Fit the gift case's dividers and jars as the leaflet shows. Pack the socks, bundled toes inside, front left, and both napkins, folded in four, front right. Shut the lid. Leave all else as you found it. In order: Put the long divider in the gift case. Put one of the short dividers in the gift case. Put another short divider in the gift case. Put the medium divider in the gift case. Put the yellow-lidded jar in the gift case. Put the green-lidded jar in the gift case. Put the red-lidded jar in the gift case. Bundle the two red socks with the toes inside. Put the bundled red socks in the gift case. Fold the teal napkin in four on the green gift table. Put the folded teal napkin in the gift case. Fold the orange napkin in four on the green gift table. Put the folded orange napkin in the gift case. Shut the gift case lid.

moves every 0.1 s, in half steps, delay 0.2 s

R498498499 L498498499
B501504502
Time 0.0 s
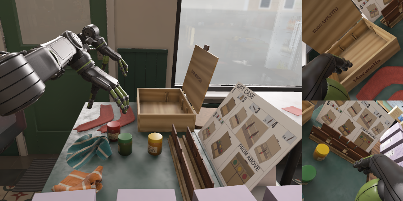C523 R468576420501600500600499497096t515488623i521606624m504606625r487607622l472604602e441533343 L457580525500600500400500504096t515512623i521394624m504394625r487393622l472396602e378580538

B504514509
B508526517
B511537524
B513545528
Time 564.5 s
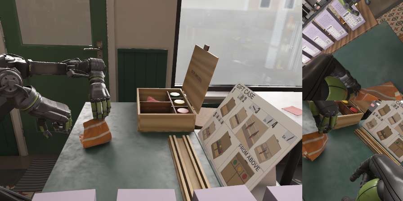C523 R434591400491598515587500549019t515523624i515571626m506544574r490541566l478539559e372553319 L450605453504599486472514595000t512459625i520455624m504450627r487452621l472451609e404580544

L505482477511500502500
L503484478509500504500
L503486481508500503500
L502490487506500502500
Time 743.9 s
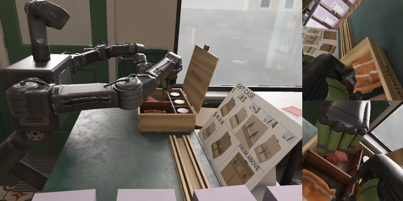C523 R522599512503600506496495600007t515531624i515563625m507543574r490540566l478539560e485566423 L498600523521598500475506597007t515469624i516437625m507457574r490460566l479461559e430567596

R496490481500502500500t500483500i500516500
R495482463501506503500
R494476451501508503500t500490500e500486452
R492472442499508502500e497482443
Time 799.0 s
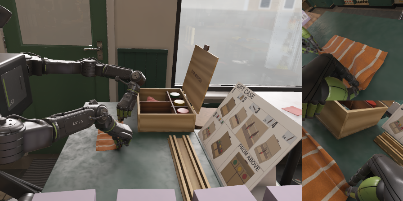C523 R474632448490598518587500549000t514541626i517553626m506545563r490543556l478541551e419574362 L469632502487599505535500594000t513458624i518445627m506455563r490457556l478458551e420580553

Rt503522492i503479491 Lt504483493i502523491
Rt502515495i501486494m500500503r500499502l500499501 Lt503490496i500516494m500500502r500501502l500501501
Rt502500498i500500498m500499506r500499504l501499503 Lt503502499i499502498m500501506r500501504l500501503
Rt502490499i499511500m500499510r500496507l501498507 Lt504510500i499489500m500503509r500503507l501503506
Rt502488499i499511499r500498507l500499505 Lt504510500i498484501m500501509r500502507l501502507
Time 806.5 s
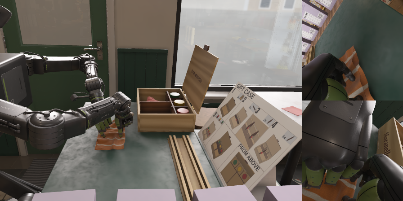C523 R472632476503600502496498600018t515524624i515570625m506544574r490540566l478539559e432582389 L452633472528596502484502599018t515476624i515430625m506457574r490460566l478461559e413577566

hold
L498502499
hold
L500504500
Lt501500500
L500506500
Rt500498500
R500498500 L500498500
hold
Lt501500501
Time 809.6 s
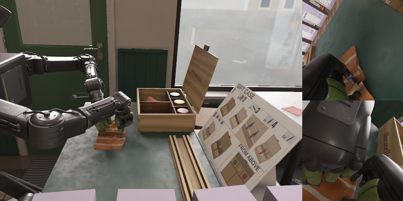C523 R473632476504600502496498600019t515523624i515571625m506544574r490540566l478539559e432582389 L452634472528596503484502599005t514468622i516440623m507457569r490460561l479461555e413578566

Lt501502501m500500501r500499501l500500501
Rt500505500i500497500m500500497r500500497l501500497 Lm500500502l500500502
Rt500500501i500501501m500500497r500500497 Lt501502501i500498501m500500503r500500502
Rt500498501m500500497r500500497l500500498 Lr500500502l500500502
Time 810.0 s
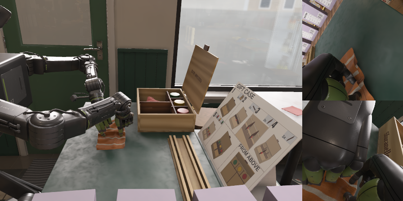C523 R473633476503600502496498600008t515530623i516563624m506544572r490540564l479539557e432582389 L452634472528596502484502599006t514469623i516438624m507457568r490459560l479460554e413578566

Rt500504499i500495499m500500497r500501498l500501499 Lt501498500i500503500
Rt501511497i501489497m500500497r499501498l500501499 L499506502t501491498i501509497m500499499r499500499l500500499
Rt501513496i501487496m500500497r499501498l500501498 Lt502486496i502514495m500500497r499500497l500500498
R498504499t501510497i501491497m500500497r500501497 Lt502486496i502512496
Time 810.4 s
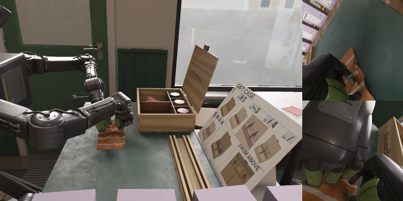C523 R473633476503600502496498600004t515533623i516561624m507544567r491540560l479540554e432582389 L452634472528596502484502599006t514469623i516439625m507457570r490459563l479460557e413578566

R498502499t500507498i501493498m500501498l500501498 L498504499m500500497r500499497l501499498
R498504499m500501498r500501498 L497504498m500500497r500499497l501499498
Ri501492498l500501499 Lt502491498i501507498m500500497l500499498
Rt501508498r499501499 L498506499r500499498l500499498
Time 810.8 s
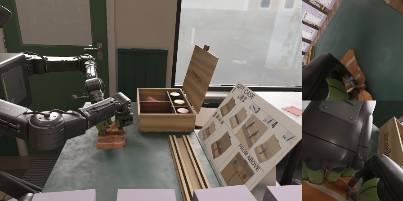C523 R473633476503600502496498600000t516540621i517555623m507544564r490541557l478541552e432582389 L452634472528596503484502599000t514461622i517447622m507456567r490459559l479459554e413578566

R498506499t501509498i502491497 Lt503490497i502508497m500499498r500499498
Rr500501499 Lt503489497i502509497l500500499
Rt501510497i502490496 Lr500499499l500500499
Lt502489496
Lt502488496i501510496
R498506499
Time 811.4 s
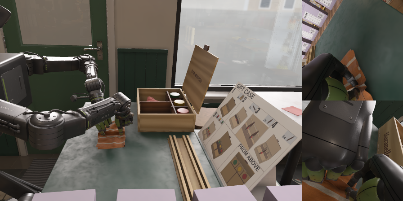C523 R473633476504600503496497600000t516540622i517555623m507545563r490543556l478542551e432582389 L452634472528596502484502599000t514461623i518447623m507455563r490457556l478458551e413578566

L498506499
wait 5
R498504499
hold
hold
R498502499 L498502499
R497496498 L497498501
R497488498498500499500 L497488501i502511496
R499478497i501489496 L497478501
R498468499 L498470499t502493498i501506498m500499499
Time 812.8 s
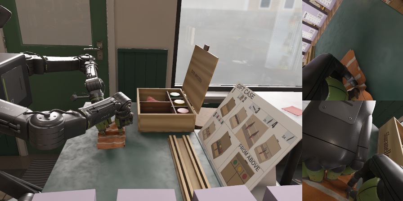C523 R473633476503600502496498600000t516540622i517555623m507545563r490543556l478542551e432582389 L452634472527596503484502599000t514461623i517447623m507455563r490457556l478458551e413578566

R497466498 L497468498t501496499i499502499
R498466499t501510497 L497468498
R498468499i502489496 L498468499502498501500m500500501
R498468499t501511496i502488496 L498468499
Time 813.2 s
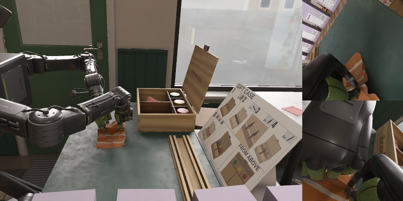C523 R473627475504600502496498600000t516540622i516555624m507545563r490543556l478542551e432580388 L452628472528596502484502599000t514461623i517446624m507455562r490457556l478458551e413575566

R498468499 L498468499500500500500l501500501
R498468499t501512496i502487495 L499466497
R498468499 L498468499
R499468497e502478501 L498470496
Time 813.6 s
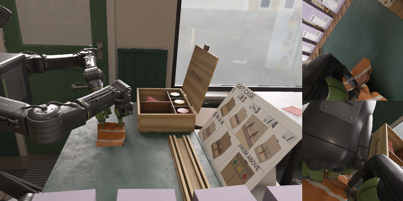C523 R473621475504600502496498600000t516540623i516555624m507545563r490543556l478542551e432577388 L452622472527596503484501599000t514461623i517446624m507455563r490457556l478458551e413572566

R499470494 L499468494e501478498
R499468494 L499468494
R499468494 L499468494
R499470494t501513495 L497470493
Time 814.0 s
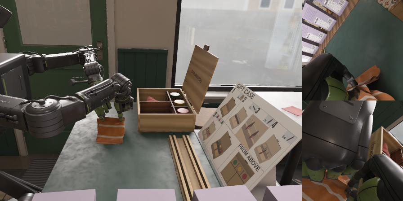C523 R473613474504600502496499600000t516540623i516555624m507545563r490543556l478542551e432572388 L452614471527596503484502599000t514461623i517446624m507455563r490457556l478458552e413568566

R499468494 L497468493
R499468494 L499468494
R499470494 L499470494
R499470494 L497470493
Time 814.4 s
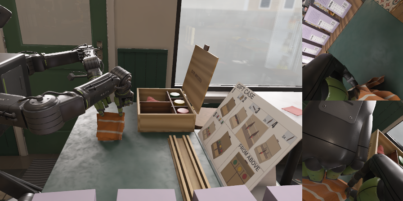C523 R473607473504600502496498600000t516540623i516555624m507545563r490543556l478542551e432569387 L452608470527596503484501599000t514461623i517446624m507455563r490457556l478458552e414564564

R500470493 L497470493
R498470492 L498472492
R497474493 L498474492
R498482496 L496480495
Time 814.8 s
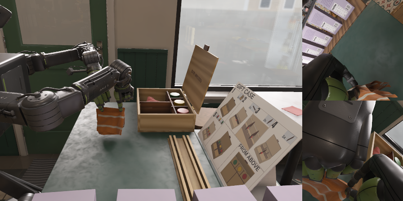C523 R473600472504600502496499600000t516540623i516555624m507545563r490543556l478542551e432567387 L453602469527596503484501599000t514461623i517446624m507455563r490457556l478458552e414561563

R499488497 L497488498
L498494499
hold
hold
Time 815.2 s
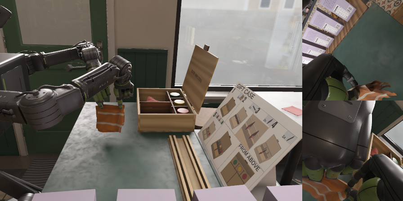C523 R473597471504600502496498600000t516540623i516555624m507545563r490543556l478542551e432565387 L453598468527596503484501599000t514461623i517446624m507455563r490457556l478458552e415559562

hold
hold
hold
R498496499
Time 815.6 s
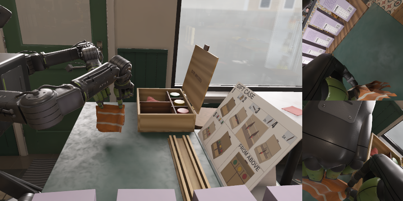C523 R473597471504600502496499600000t516540623i516555624m507545563r490543556l478542551e432565387 L453598468527596503484501599000t514461623i517446624m507455563r490457556l478458552e415559562

hold
hold
hold
hold
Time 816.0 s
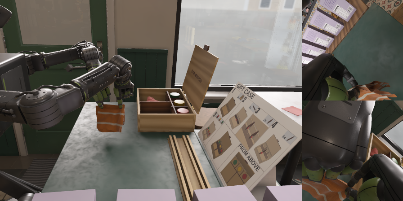C523 R473597471504600502496499600000t516540623i516555624m507545563r490543556l478542551e432565387 L453598468527596503484501599000t514461623i517446624m507455563r490457556l478458552e415559562

hold
hold
hold
hold
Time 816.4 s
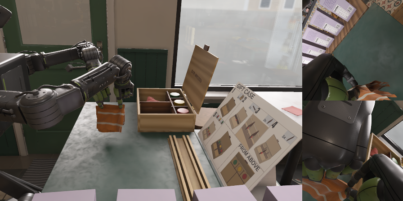C523 R473597471504600502496499600000t516540623i516555624m507545563r490543556l478542551e432565387 L453598468527596503484501599000t514461623i517446624m507455563r490457556l478458552e415559562

hold
hold
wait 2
B501500500
B507500500
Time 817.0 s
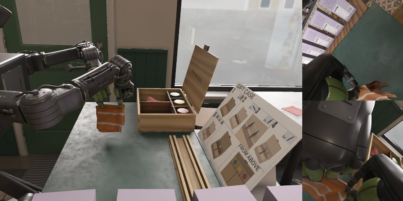C523 R473597471504600502496499600000t516540623i516555624m507545563r490543556l478542551e432565387 L453598468527596503484501599000t514461623i517446624m507455563r490457556l478458552e415559562

B517500500
B528500500
B538500500
B546500500
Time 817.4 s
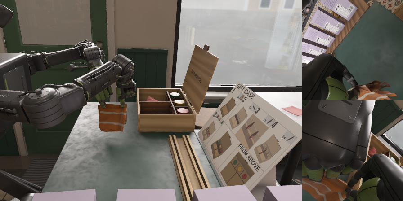C523 R477596471504600502496498600000t516540623i516555624m507545563r490543556l478542551e435565387 L456598468528596503484501599000t514461623i517446624m507455563r490457556l478458552e418559562

B551500500
B552500500
L496496499 B551500500
B548500500
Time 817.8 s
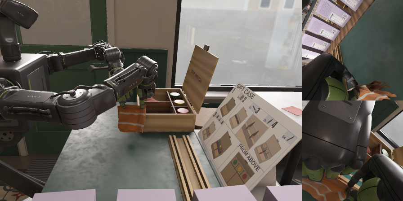C523 R499597473504600502496499600000t516540623i516555624m507545563r490543556l478542551e454565389 L478599470527596503484501599000t514461623i517446624m507455563r490457556l478458552e437559563

R494496498500500500500 B542500500
R496496499 B534500500
B525500500
B514500500
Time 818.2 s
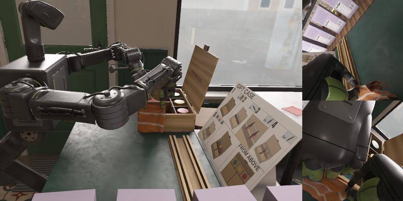C523 R519597474503600502496499600000t516540623i516555624m507545563r490543556l478542551e475565390 L499599471527596503484501599000t514461623i517446624m507455563r490457556l478458552e459559565

hold
hold
hold
hold
